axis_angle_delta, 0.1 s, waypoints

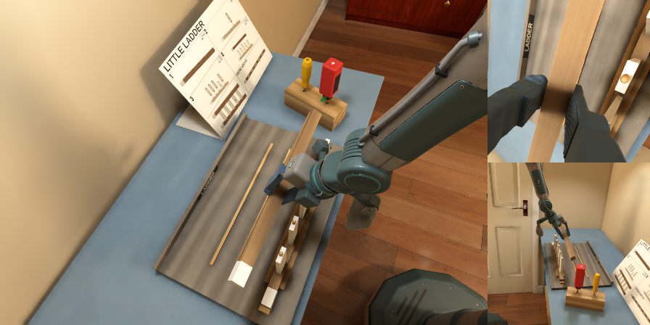R 621 201 188, 49 17 -86, -83 -21 -52, 25. Base. Camera 450 423 800, 41 -32 -85, -75 -66 -11

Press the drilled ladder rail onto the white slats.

position: -1.0 -0.2 1.1; rotation: 0.30 -0.95 -0.05 17.2; gripper: 1.4
base: 0.0 0.0 0.0
